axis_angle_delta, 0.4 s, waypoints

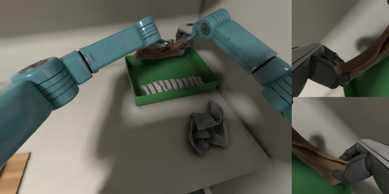R 759 -160 156, 25 7 -96, 93 24 26, 7, tips 16 39 123, 21 61 125, 4 61 125. L 711 21 156, 25 7 -97, -93 -25 -26, 8, tips 18 -35 124, 24 -58 126, 5 -58 125. Base. Head 0 52. Camera 169 -3 519, 62 0 -78, 0 -100 0

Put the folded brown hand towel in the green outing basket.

right position: -0.2 0.2 0.2; rotation: -0.99 -0.09 -0.08 0.5; gripper: 0.0; thumb: 0.2 2.1 -0.9; index: -0.1 -1.6 -0.6; middle: 0.0 -0.6 -0.3
left position: -0.1 0.2 0.1; rotation: -0.65 -0.60 -0.47 0.4; gripper: 0.0; thumb: 0.0 -2.6 -1.1; index: -0.4 1.8 -0.8; middle: 0.0 0.7 -0.3
base: -0.3 0.2 0.2
